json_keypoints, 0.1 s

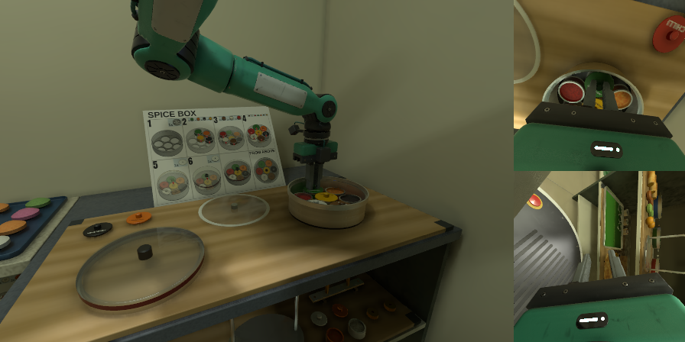R 51 96 519, 22 81 -55, 28 48 83, 34. L 570 303 883, 0 1 -100, 66 -75 0, 13. Base. Camera -72 239 1127, 90 32 -31, 34 -94 -2
{"right": {"points": [24.9, -1.2, 584.9, 43.2, 82.7, 496.7, 58.7, 109.0, 541.7]}, "left": {"points": [569.7, 302.6, 1002.9, 580.9, 291.1, 882.9, 559.5, 315.6, 883.0]}, "base": [0.0, 0.0, 0.000]}

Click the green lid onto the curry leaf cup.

{"right": {"points": [25.6, -0.9, 585.1, 43.7, 83.0, 496.8, 59.3, 109.3, 541.8]}, "left": {"points": [569.7, 302.4, 992.0, 585.6, 284.9, 872.0, 554.4, 320.9, 872.1]}, "base": [0.1, 0.0, 0.000]}
